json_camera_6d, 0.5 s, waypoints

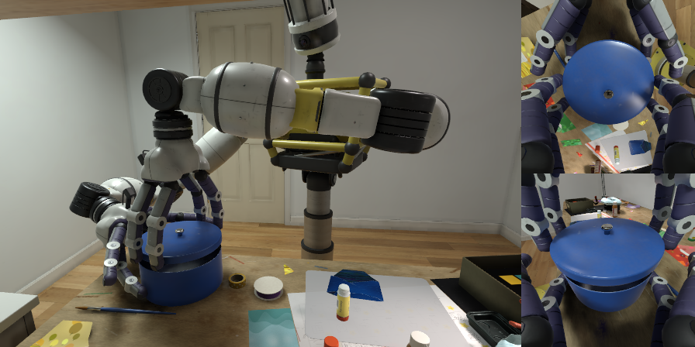R -219 213 726, 84 40 -36, -47 21 -86, 202, tips 29 -159 208, 29 164 206, -29 103 238, -29 -104 238. L -190 150 694, 1 97 24, 47 -22 85, 189, tips 30 108 236, 29 -107 235, -29 -104 236, -29 104 236. Camera 430, -2 -97 -24
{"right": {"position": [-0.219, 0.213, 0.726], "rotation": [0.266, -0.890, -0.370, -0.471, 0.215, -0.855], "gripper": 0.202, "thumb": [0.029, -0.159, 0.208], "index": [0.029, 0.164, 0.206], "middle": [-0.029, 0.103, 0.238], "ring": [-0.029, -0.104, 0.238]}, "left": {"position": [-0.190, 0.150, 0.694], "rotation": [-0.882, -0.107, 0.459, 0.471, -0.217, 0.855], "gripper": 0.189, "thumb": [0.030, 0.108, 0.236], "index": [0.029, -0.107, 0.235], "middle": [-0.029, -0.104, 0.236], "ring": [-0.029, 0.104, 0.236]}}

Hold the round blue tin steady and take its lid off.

{"right": {"position": [-0.227, 0.208, 0.729], "rotation": [0.267, -0.889, -0.372, -0.471, 0.216, -0.855], "gripper": 0.202, "thumb": [0.029, -0.158, 0.209], "index": [0.029, 0.163, 0.207], "middle": [-0.029, 0.105, 0.238], "ring": [-0.029, -0.105, 0.238]}, "left": {"position": [-0.093, 0.144, 0.674], "rotation": [-0.882, -0.107, 0.459, 0.471, -0.217, 0.855], "gripper": 0.174, "thumb": [0.030, 0.075, 0.241], "index": [0.029, -0.054, 0.240], "middle": [-0.029, -0.055, 0.240], "ring": [-0.029, 0.055, 0.240]}}
